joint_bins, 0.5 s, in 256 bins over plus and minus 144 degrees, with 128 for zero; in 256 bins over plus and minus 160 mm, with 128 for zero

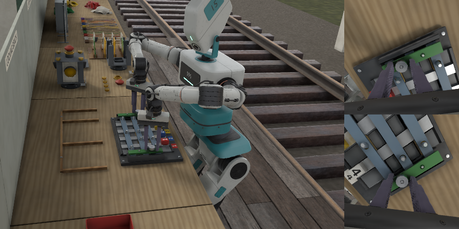R joints 103 56 -100 135 -85 85 -141, 319 -196 61, 0 1 -100, 63 -78 0, 38. L joints 117 39 -118 120 104 -72 138, 378 156 64, 0 0 -100, 90 -43 0, 38. Torso joints 282. Base. Camera 935 1510 953, -38 -81 -44, -92 40 7

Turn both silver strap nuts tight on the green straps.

127 128 129 128 128 129 110 0 129 128 127 128 128 129 146 0 128 128 128 128
